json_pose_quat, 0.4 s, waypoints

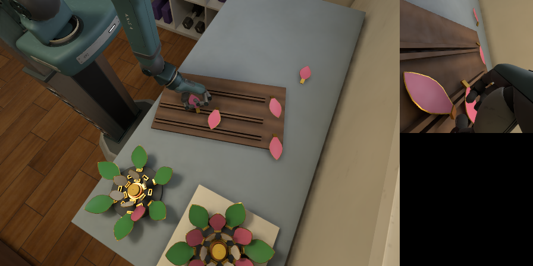R 496 54 46, 29 -31 -91, 81 58 5, 13, tips 18 27 106, 17 66 107, 6 43 75. Base. Camera 701 -266 710, -21 32 -92, 89 46 -4
{"arm": {"position": [0.496, 0.054, 0.046], "rotation": [0.204, 0.450, 0.866, -0.075], "gripper": 0.013, "thumb": [0.018, 0.027, 0.106], "index": [0.017, 0.066, 0.107], "middle": [0.006, 0.043, 0.075]}, "base": [0.000, 0.000, 0.000]}

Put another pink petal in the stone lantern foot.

{"arm": {"position": [0.493, 0.054, 0.022], "rotation": [0.167, 0.488, 0.854, -0.064], "gripper": 0.012, "thumb": [0.017, 0.026, 0.106], "middle": [0.006, 0.043, 0.074]}}
